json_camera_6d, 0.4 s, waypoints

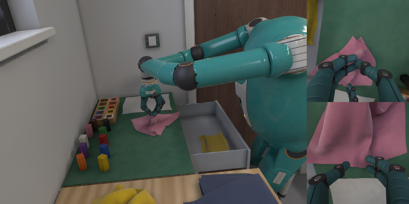R 4 43 1311, 9 90 42, -99 10 0, 33, tips 0 -26 145, 12 24 146, -12 25 147. L -9 52 1149, 9 91 41, -95 20 -24, 0, tips 0 2 144, 12 -10 144, -12 -10 146. Base. Camera 1415, -10 -91 -41
{"right": {"position": [0.004, 0.043, 1.311], "rotation": [0.043, 0.415, -0.909, -0.995, 0.100, -0.001], "gripper": 0.033, "thumb": [0.000, -0.026, 0.145], "index": [0.012, 0.024, 0.146], "middle": [-0.012, 0.025, 0.147]}, "left": {"position": [-0.009, 0.052, 1.149], "rotation": [0.304, 0.367, -0.879, -0.949, 0.199, -0.245], "gripper": 0.000, "thumb": [0.000, 0.002, 0.144], "index": [0.012, -0.010, 0.144], "middle": [-0.012, -0.010, 0.146]}, "base": [0.000, 0.000, 0.000]}

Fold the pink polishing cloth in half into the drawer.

{"right": {"position": [0.008, 0.053, 1.314], "rotation": [0.014, 0.418, -0.908, -0.996, 0.088, 0.025], "gripper": 0.028, "thumb": [0.000, -0.023, 0.146], "index": [0.012, 0.022, 0.147], "middle": [-0.012, 0.023, 0.147]}, "left": {"position": [-0.009, 0.052, 1.149], "rotation": [0.304, 0.367, -0.879, -0.949, 0.199, -0.245], "gripper": 0.000, "thumb": [0.000, -0.012, 0.137], "index": [0.012, -0.003, 0.142], "middle": [-0.012, 0.002, 0.141]}, "base": [0.000, 0.000, 0.000]}
